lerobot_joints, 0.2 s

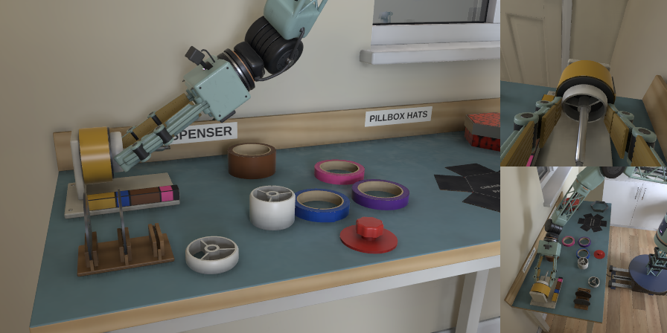R joints -21 71 72 84 52 45, 915 626 84, 1 84 -54, 100 -1 0, 72. Torso joints 225. Camera 52 663 350, 90 -28 -34, -30 -95 0
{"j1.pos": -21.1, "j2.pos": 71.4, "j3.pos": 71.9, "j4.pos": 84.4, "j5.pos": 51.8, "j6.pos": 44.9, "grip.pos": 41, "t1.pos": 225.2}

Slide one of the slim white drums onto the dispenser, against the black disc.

{"j1.pos": -21.1, "j2.pos": 71.4, "j3.pos": 71.9, "j4.pos": 84.4, "j5.pos": 51.8, "j6.pos": 44.9, "grip.pos": 50, "t1.pos": 225.2}
